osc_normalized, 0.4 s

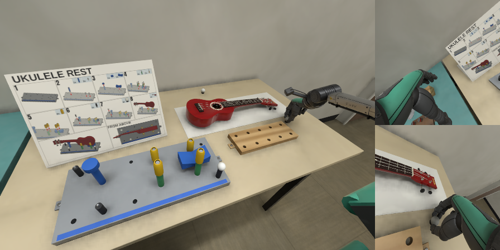R 492 -696 24, 0 0 -100, 77 -64 0, 18, tips 14 28 124, 24 60 126, 6 61 125, -10 40 65, -21 39 59. L 448 419 325, 0 -1 -100, -100 0 0, 96, tips 15 12 123, 21 -106 124, 4 -106 125, -13 -107 122, -28 -104 102. Base. Head -20 36. Camera 139 -30 474, 68 -28 -68, -34 -94 4

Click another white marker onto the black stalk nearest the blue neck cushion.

[0.000, 0.000, 0.000, 0.000, 0.000, 0.000, 0.98, 0.002, 0.021, -0.004, 0.001, -0.014, -0.007, -0.006, -0.016, -0.007, 0.000, 0.000, -0.017, 0.006, 0.007, -0.021, 0.000, 0.000, 0.000, 0.000, 0.000, 0.000, -1.00, 0.000, 0.000, 0.000, 0.000, 0.000, 0.000, 0.000, 0.000, 0.000, 0.000, 0.000, 0.000, 0.000, 0.000, 0.000, 0.000, 0.000, 0.000, 0.000, 0.000]
